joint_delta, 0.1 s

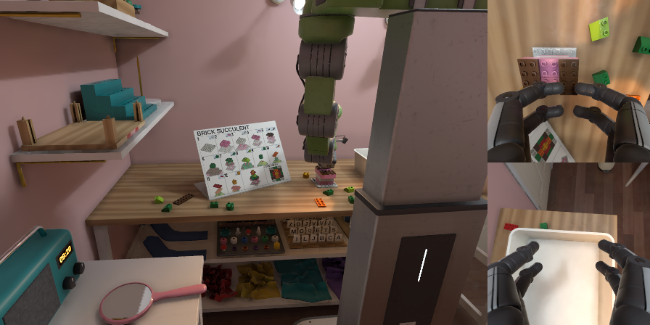R joints 41 8 63 49 117 121 -93, 447 -636 276, 2 -50 -87, -100 -5 0, 86, tips 18 -51 146, 18 51 147, -18 51 146, -18 -51 147. L joints -27 6 25 81 122 145 148, 471 -3 96, 1 0 -100, -100 3 -1, 13, tips 18 15 131, 18 -14 130, -18 -14 130, -18 15 130. Torso joints 733. Base. Camera -703 492 562, 93 -10 -34, -11 -99 0

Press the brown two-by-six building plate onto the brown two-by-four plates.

R500499501501499500500501t500500500i500500500m500500500r500500500 L552427583518448565330512t500505500i500494500m500494500r500506500 B500500500
